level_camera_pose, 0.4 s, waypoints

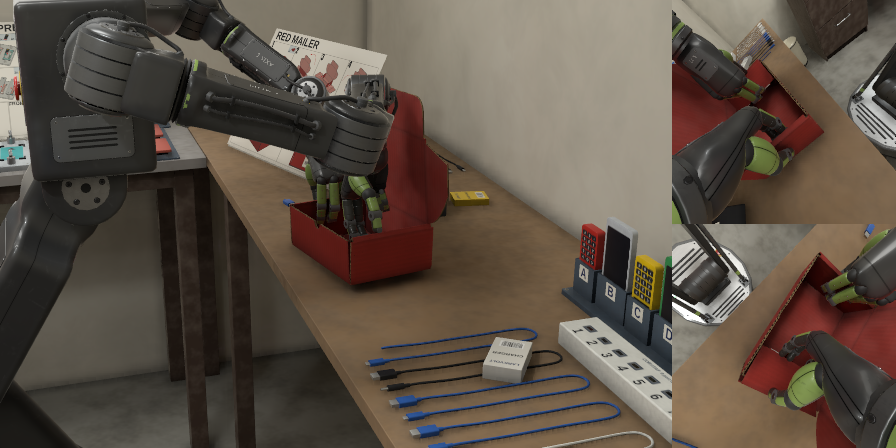R 51 591 1542, 25 77 -59, -30 64 71, 54, tips 15 15 124, 24 84 126, 6 84 125, -9 40 63, -21 39 57. L -27 627 1723, 1 100 -1, -32 1 95, 3, tips 18 -41 122, 25 -60 124, 6 -58 123, -10 -43 56, -22 -42 51. Base. Camera 1471, 0 35 94, 100 1 0
R513648636525577441470564571054t500500500i500500500m500500500r500500500l500500500 L493657681501600499468501595003t500500500i500500500m500500500r500500500l500500500 B500500500

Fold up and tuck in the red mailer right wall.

R514646634527572436471569566039t501508499i499488499m500488498r500500495l501500497 L493658681500600500468500595000t503466479i495520491m499514493l500500501
